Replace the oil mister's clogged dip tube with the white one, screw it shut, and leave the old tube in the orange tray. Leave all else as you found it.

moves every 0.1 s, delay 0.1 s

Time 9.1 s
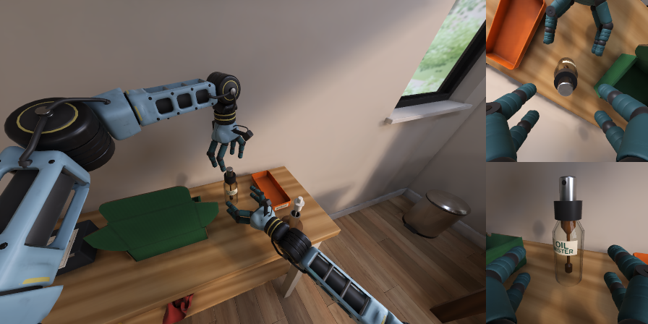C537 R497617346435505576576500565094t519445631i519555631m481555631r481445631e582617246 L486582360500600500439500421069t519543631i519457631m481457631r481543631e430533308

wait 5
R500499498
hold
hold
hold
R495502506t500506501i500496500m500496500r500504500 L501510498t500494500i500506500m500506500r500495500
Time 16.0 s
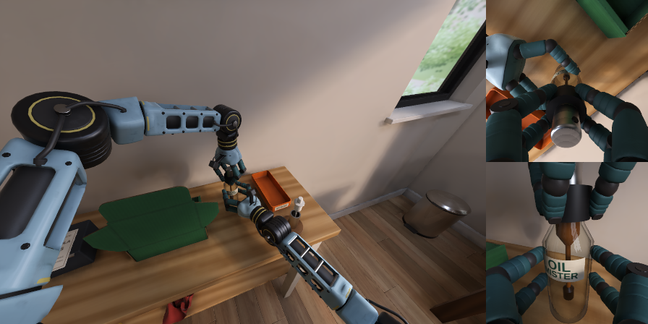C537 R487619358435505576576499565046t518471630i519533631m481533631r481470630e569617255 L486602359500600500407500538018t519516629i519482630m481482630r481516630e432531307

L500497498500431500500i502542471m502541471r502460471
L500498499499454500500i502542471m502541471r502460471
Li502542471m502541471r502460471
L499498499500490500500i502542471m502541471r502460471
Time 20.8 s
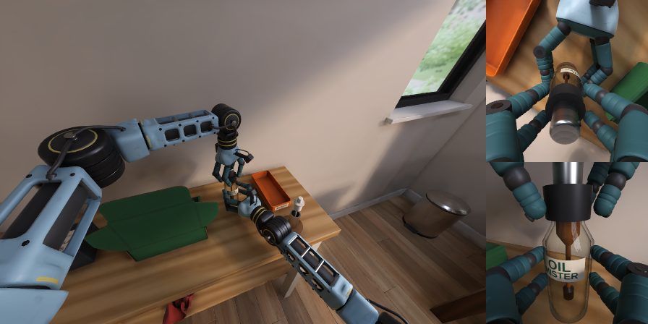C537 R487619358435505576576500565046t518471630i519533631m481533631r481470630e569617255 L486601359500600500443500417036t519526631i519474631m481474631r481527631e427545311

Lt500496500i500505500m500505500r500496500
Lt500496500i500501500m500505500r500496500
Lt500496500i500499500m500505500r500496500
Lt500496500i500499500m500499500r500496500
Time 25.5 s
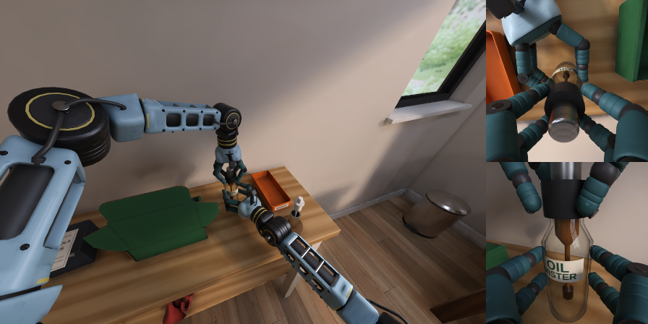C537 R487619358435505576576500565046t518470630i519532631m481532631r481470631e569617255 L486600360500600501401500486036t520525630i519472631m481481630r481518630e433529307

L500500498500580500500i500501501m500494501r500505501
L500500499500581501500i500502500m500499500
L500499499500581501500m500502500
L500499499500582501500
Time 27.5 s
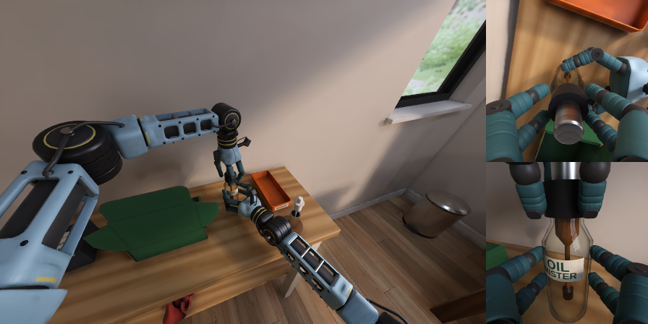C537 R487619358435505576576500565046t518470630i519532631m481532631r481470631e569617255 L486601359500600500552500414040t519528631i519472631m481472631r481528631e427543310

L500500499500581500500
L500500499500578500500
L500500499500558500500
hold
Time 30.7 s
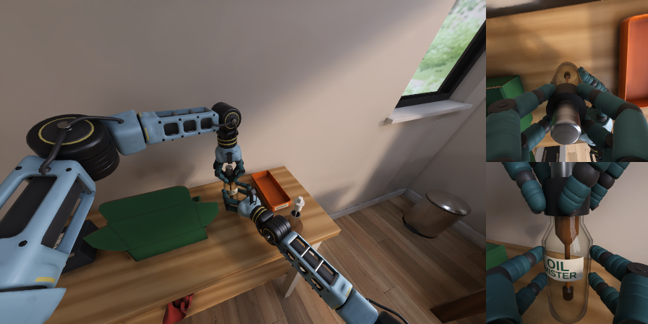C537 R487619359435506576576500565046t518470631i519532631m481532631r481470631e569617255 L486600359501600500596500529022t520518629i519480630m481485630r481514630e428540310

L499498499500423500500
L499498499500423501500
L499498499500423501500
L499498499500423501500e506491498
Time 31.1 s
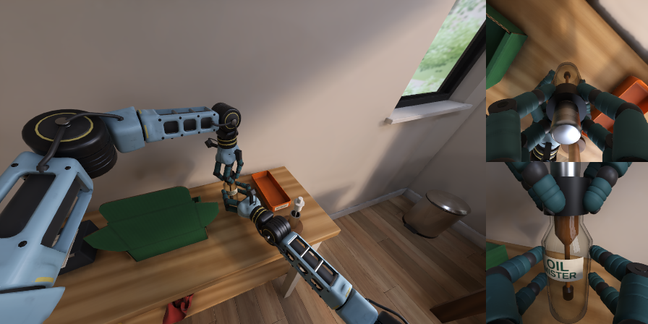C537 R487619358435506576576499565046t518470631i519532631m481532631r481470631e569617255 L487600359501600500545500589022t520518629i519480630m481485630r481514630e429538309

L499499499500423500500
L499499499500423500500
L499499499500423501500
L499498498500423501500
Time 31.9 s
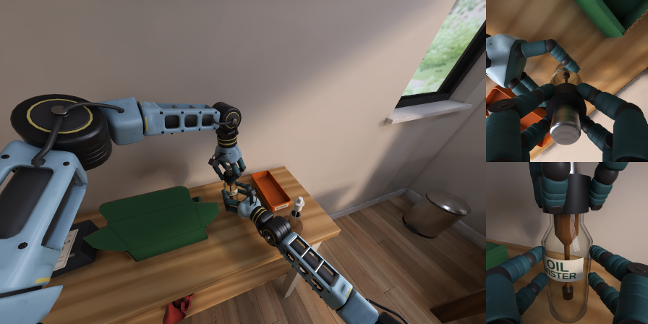C537 R487619358435505576576500565046t518470631i519532631m481532631r481470631e569617255 L486600360500600501408500539022t520518629i519480630m481485630r481514630e431532307

L500497499500446500500
hold
L500499498500486500500t499474487i501542472m501540472r501460470
L500499498t499476488i501540475m501537475r501462473
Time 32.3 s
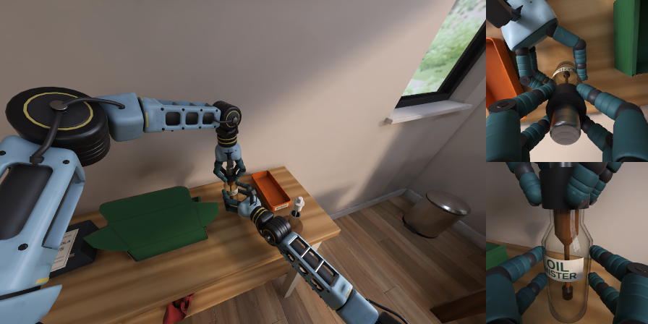C537 R487620358435505576576500565046t518470631i519532631m481532631r481470631e569617255 L486599360500600501401500484022t519518629i519480630m481484630r481514630e433529306

Lt499481493i501533483m501530483r501468481
Lt498482493i501532484m501529484r501469482
Rt500524493i499462484m499462484r499537485 L500498498i501532484m501529484r501469482
Rt500508499i500486497m500486497r500513497 L500493498i501532484m501529484r501469482
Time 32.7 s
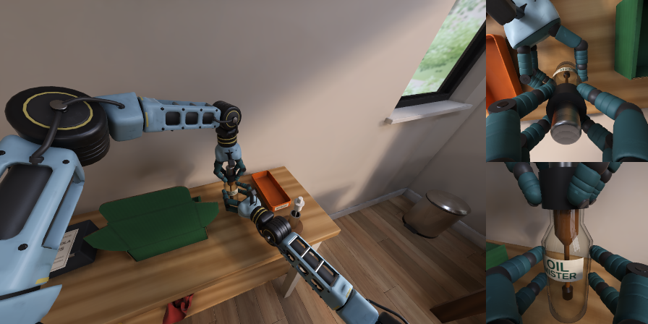C537 R487620358435505576576500565046t518470631i519532631m481532631r481470631e569617255 L486599360500600500402500481022t519518630i519480630m481484630r481514630e433529306

Rt500499500i500501500m500501500r500499500 L500487498i501532484m501529484r501469482
Rt500497500i500503500m500503500r500497500 L500478499t499478491i501536480m501533480r501466478
Rt500496500i500505500m500505500r500496500 L498471498t499481493i501532484m501529484r501469482
Rt500493500i500506500m500506500r500494500 L486466495i501532484m501529484r501469482
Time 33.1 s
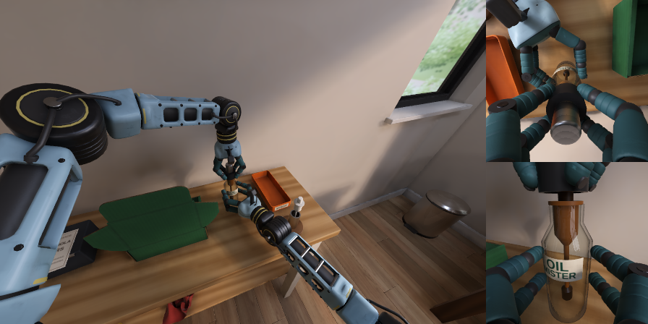C537 R487620358435505576576500565052t518466631i519535631m481535631r481466631e569617255 L486595359500600500402500481022t519519630i519480630m481484630r481514630e432528306

Ri500504500m500504500 L469465491500498500500t499481492i502532484m502529484r501469482
Rt500497500 L449471485i502532484m502529484r501469482
R499496498 L433479480500497500500t499478490i501536480m501533480r501466478
R499484499 L422486477499497500500t499475488i501539476m501537476r501462474e434503473
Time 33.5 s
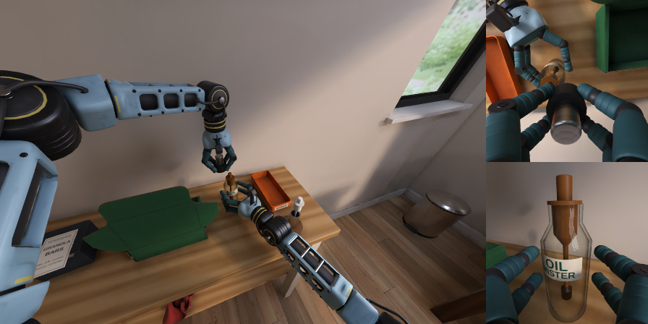C537 R487620358435505576576500565062t518461631i519539631m481539631r481461631e569617255 L476585357500600501402501480023t519519630i519480630m481484630r481514630e425523302

R500470499 L418489476499497500500t499473486i501542472m501540472r501459470e430516471
R500458499 L417491476499497501500i501542472m501540472r501459470e432523468
R501453499e491500502 L420492477500497501500i501542472m501539472r501460470e440524466
R501450499 L437494481500497501500i501542472m501539472r501460470e456520472
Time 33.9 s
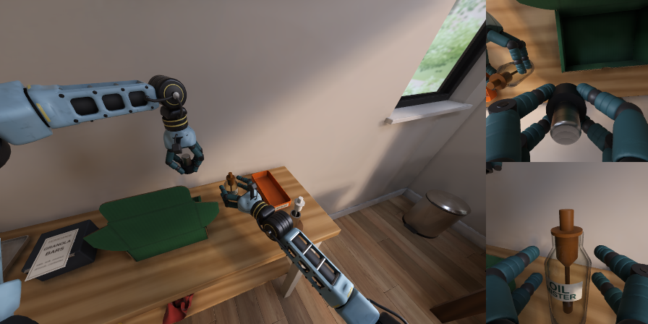C537 R487611358435506576576500565062t518461631i519539631m481539631r481461631e569617255 L452582351501600501403501477022t520518629i519480630m481485630r481514630e404526293

R501452499 L457495486i501542472m501539472r501460470e472516481
R502461499 L478497492i501542472m501539472r501460470e486512492
R502473500 L491499496499499501500i502542472m502539472r501460470e494509499
L497500498t498478490i502537478m502534479r502465477
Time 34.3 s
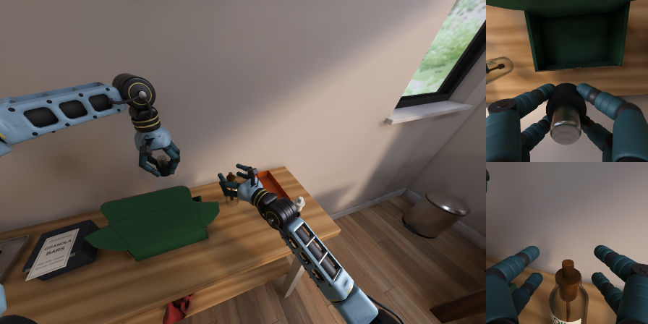C537 R488597359435506576576500565062t518461631i519539631m481539631r481461631e566617257 L438580347501600501403501475022t520518629i519480630m481485630r481514630e392532286

L499499499t498482493i502532483m502529484r502470482
R500497498 Li502532483m502529484r502470482
Li502532483m502529484r502469482
Li502532483m502529483r502469482
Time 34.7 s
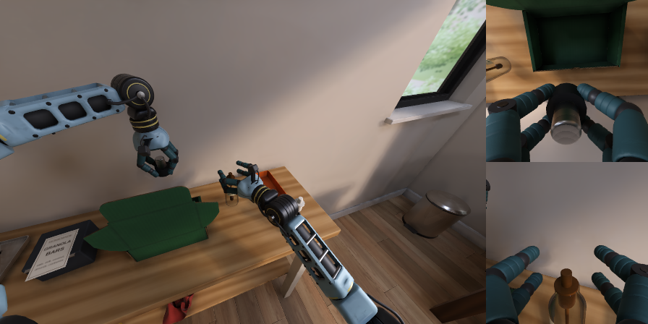C537 R488595359435505576576500565062t518461631i519539631m481539631r481461631e565616257 L437580347500600500403500474023t519519630i519480630m481484630r481514630e391533285

Li502532483m502529484r502469482
Li502532483m502529484r502469482
Li502532483m502529483r502469482
L501500498i502532483m502529483r502469482
Li502532483m502529483r502469482
Li502532483m502529483r502469482
Li502532483m502529483r502469482
L501499499i502532483m502529483r502469482
Li502532483m502529483r502469482
Li502532483m502529483r502469482
Li502532483m502529483r502469482
Rt500505500i500495500m500495500r500505500 Li502532483m502529483r502469482
R500499499 Li502532483m502529483r502469482
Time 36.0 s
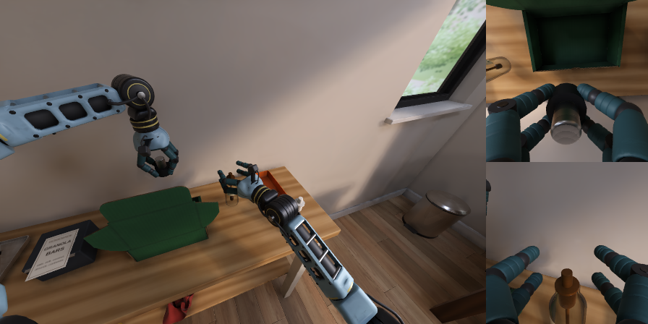C537 R487595359435505576576500565062t518461631i519539631m481539631r481461631e565617257 L437581347500600500403500474023t519519630i519480630m481484630r481514630e391533286

R500499500t500505500i500495500m500495500r500505500 Li502532483m502529483r502469482
R499499500t500505500i500495500m500495500r500505500 Li502532483m502529484r502469482
R499499500t500505500i500495500m500495500r500505500 Li502532483m502529484r502469482
R500499500501500500500t500505500i500495500m500495500r500505500 Li502532483m502529484r502469482
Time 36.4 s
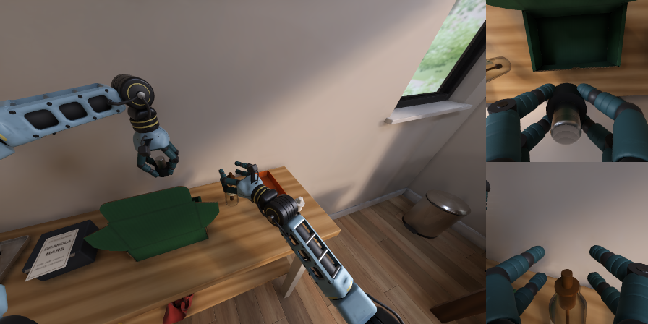C537 R487595359435505576576500565049t518468631i519533631m481533631r481467631e565616257 L437581347500600500403500474023t519519630i519480630m481484630r481514630e391533286

Rt500505500i500495500m500495500r500505500 Li502532483m502530483r502469482
R501499499t500505500i500495500m500495500r500505500 Li502532483m502530484r502469482
Rt500505500i500496500m500495500r500505500 Li502532483m502529484r502469482
Rt500505500i500495500m500495500r500505500 Li502532483m502529484r502469482
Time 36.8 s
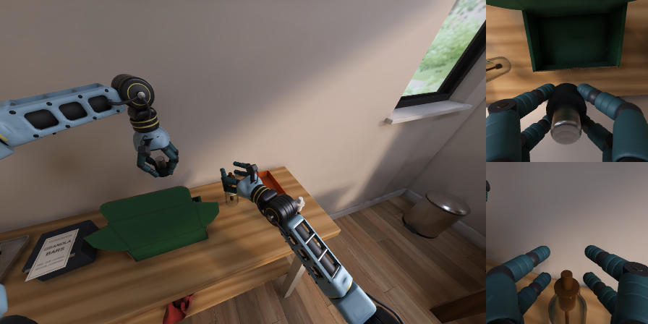C537 R487595359435505576576500565037t518474631i519527631m481527631r481473631e565616258 L437581347500600500403500474023t519519630i519480630m481484630r481514630e391533286

Rt500505500i500496500m500495500r500505500 Li502532483m502529484r502470482
Rt500505500i500496500m500496500r500505500 Li502532483m502530484r502470482
Rt500505500i500496500m500496500r500505500 Li502532483m502529484r502469482
Rt500505500i500496500m500496500r500505500 Li502532483m502529484r502469482
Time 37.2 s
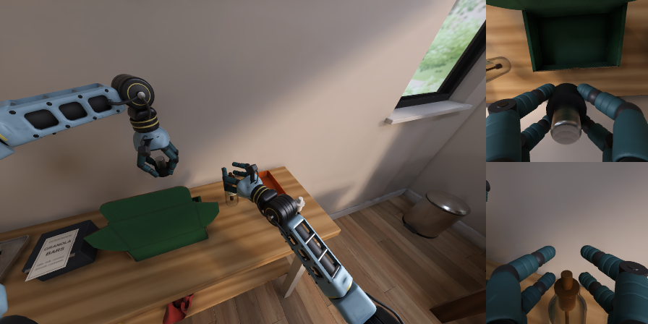C537 R487595359435505576576500565027t518480631i519523631m481522631r481478631e565616258 L437581347500600500403500474023t519519630i519480630m481484630r481514630e391533286

Rt500505500i500496500m500496500r500505500 Li502532483m502529484r502470482
Rt500505500i500496500m500496500r500505500 Li502532483m502530484r502470482
Rt500505500i500496500m500496500r500505500 Li502532483m502530484r502470482
Rt500505500i500496500m500496500r500505500 Li502532482m503529483r502470482
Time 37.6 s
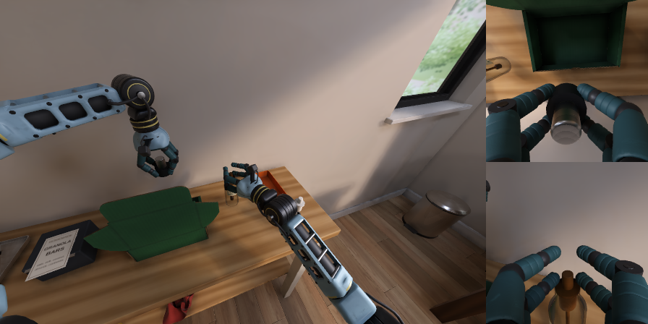C537 R487595359435505576576500565016t518486631i519518631m481518631r481484631e565616258 L437581347500600500403500474023t519519630i519480630m481484630r481514630e391533286

Rt500505500i500496500m500496500r500505500 Li503532482m503529483r502470482
Rt500505500i500496500m500495500r500505500 Li503532482m503530483r503470482
Rt500505500i500496500m500495500r500505500 Li503532483m503529484r503469482
Rt500501500i500499500m500499500r500502499 Li503532483m503529484r503469482
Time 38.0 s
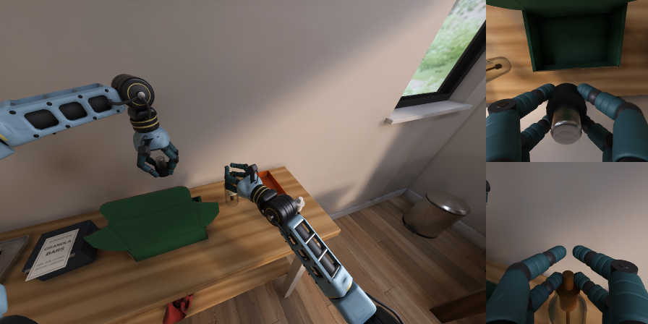C537 R487595359435505576576500565005t518493631i519514631m481514631r481488632e565616258 L437581347500600500403500474022t519519630i519480630m481484630r481514630e391533286

R501497499t500503498i500495498m500494497r500507497 Li503532483m503529484r503469482
R501492499t500506496i500489495m500487494r500514493 Li503532483m503529484r503469482
R501481498t500510494i500484492m500481491r500520490 Li503532483m503529484r503469482
R501466498 Li503532483m503529484r503469482
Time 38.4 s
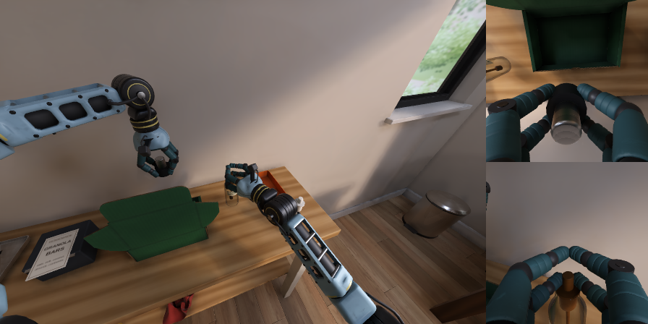C537 R487594359435505576576500565000t518496629i519509629m481512630r481490631e565616258 L437581347500600500403500474022t519519630i519480630m481484630r481514630e392533286

R501451498t500503499i500495498m500494498r500506498 Li503532483m503529484r503469482
R501438499t500498501i500502501m500502501r500498501 Li503532483m503529484r503469482
R501431499t500498502i500502502m500501502r500498502 Li503532483m503529484r503469482
R501428498t500499502i500501502m500500502r500500502 Li503532483m503529484r503469482
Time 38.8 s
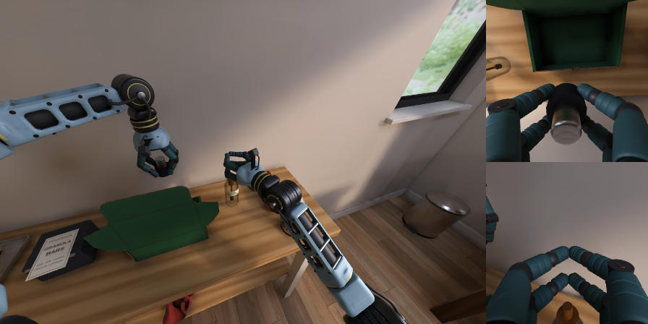C537 R487579359435505576576500565000t518495629i519510629m481509629r481494629e563614262 L437581347500600500403500474022t519519630i519480630m481484630r481514630e391533286

R501436498i500499501e488477527 Li503532483m503529484r503469482
R501447497i500497501m500497501r500502501 Li503532483m503529484r503469482
R501464498t500501500i500496500m500495500 Li503532483m503529484r503469482
R501480498i500495500 Li503532483m503529484r503469482
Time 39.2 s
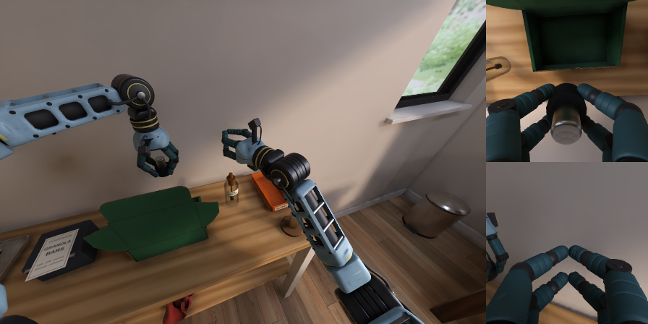C537 R487560359435505576576500565000t518495631i519509631m481508632r481494631e560607270 L437581347500600500403500474022t519519630i519480630m481484630r481514630e392533286

Rt500503499i500496498m500495498r500505498 Li503532483m503529484r503469483
Rt500509496i500489495m500488494r500513494 Li503532483m503529484r503469483
Rt500505498i500495497m500494497r500507497 Li503532483m503529484r503469482
Ri500495498 Li503532483m503529484r503469482
Li503532483m503529484r503469482
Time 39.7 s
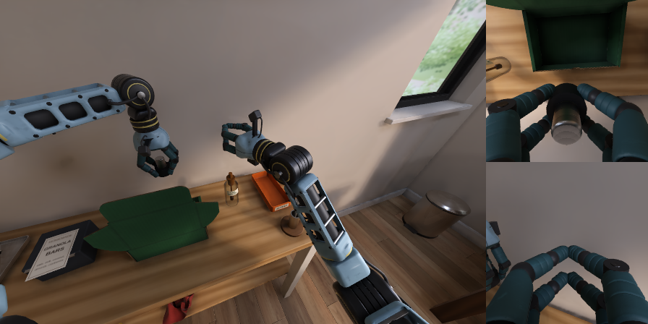C537 R487557359435505576576500565000t518496631i519508631m481507632r481495631e559605272 L437581347500600500403500474022t519519630i519480630m481484630r481515630e392533286

R501507499t500501499i500497498m500497498r500503498 Li503532483m503529484r503469482
R501521499t500491500i500506499m500506499r500493499 Li503532483m503529484r503469482
R501535499t500481500i500515500m500516500r500482500 Li503532483m503529484r503469482
R501544498t500480500i500518500m500518500r500480500 Li503532483m503529484r503469482
R502547498m500514500 Li503532483m503529484r503469482
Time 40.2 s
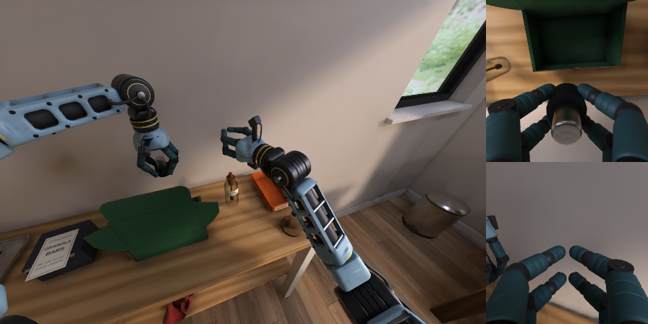C537 R487562359435505576576500565010t518487631i519513631m481512631r481489631e560607270 L437581347500600500403500474022t519519630i519480630m481484630r481515630e392533286

R502548498i500507500r500493500 Li503532483m503529484r503469482
R501546498499500500500i500502500 Li503532483m503529484r503469482
R501543499m500501500 Li503532483m503529484r503469482
R501538498 Li503532483m503529484r503469482
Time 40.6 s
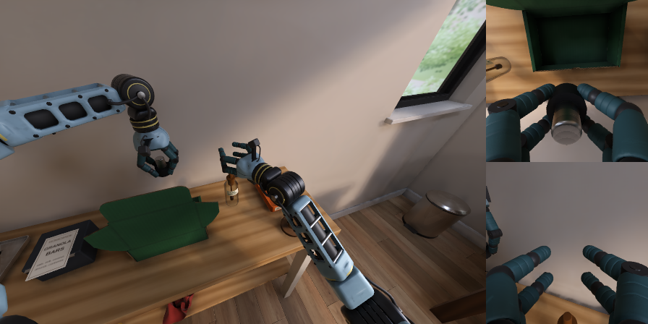C537 R487577359435505576576500565036t518474631i519526631m481526631r481475631e563612264 L437581347500600500403500474022t519519630i519480630m481484630r481515630e391533286

R501534499 Li503532483m503529484r503469482
R501530499 Li503532483m503529484r503469482
R501528499 Li503532483m503529484r503469482
R501524499 Li503532483m503529484r503469482
